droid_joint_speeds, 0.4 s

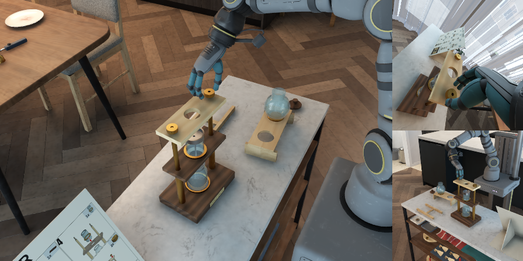R joints 48 18 39 93 27 67 -87, 481 -8 310, 0 -1 -100, 40 92 -1, 33, tips 13 16 105, 18 62 105, 4 62 105. Torso joints 574. Base. Camera 117 589 843, 41 -60 -69, -85 -52 -5

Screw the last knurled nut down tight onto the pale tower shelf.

[-0.41, 0.67, 0.11, -0.85, -0.63, 0.98, -0.79, 0.59, 0.000, 0.000, 0.000, 0.000, 0.000, 0.000, 0.000, 0.000, 0.000, 0.000, 0.000, 0.000, 0.000]
